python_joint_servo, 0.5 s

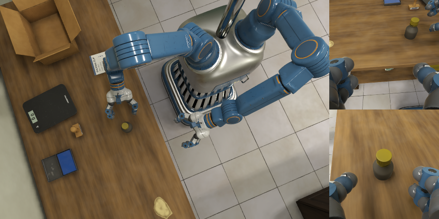R joints 65 23 -40 131 93 69 -76, 141 -543 859, 76 -20 -61, -26 -97 0, 74, tips 0 -49 116, 16 48 117, -15 48 118. L joints -29 58 22 105 98 10 -60, 326 -335 922, -3 -82 -57, -100 3 0, 80, tips 0 52 116, 15 -50 117, -15 -50 117. Torso joints 113. Camera 381 -444 1955, -16 7 -98, 38 93 0
right.servo_j([1.130, 0.400, -0.696, 2.282, 1.624, 1.202, -1.329])
right.gripper.move(0.074)
right.move_thumb(0.000, -0.049, 0.116)
right.move_index(0.016, 0.048, 0.117)
right.move_middle(-0.015, 0.048, 0.118)
left.servo_j([-0.507, 1.007, 0.376, 1.824, 1.704, 0.179, -1.045])
left.gripper.move(0.080)
left.move_thumb(0.000, 0.052, 0.116)
left.move_index(0.015, -0.050, 0.117)
left.move_middle(-0.015, -0.050, 0.117)
torso.move(0.113)

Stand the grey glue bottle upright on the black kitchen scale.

right.servo_j([1.123, 0.546, -0.622, 2.238, 1.771, 1.207, -1.402])
right.gripper.move(0.063)
right.move_thumb(0.000, -0.044, 0.116)
right.move_index(0.016, 0.042, 0.117)
right.move_middle(-0.015, 0.043, 0.118)
left.servo_j([-0.507, 1.007, 0.376, 1.825, 1.705, 0.179, -1.046])
left.move_index(0.015, -0.051, 0.117)
left.move_middle(-0.015, -0.051, 0.117)
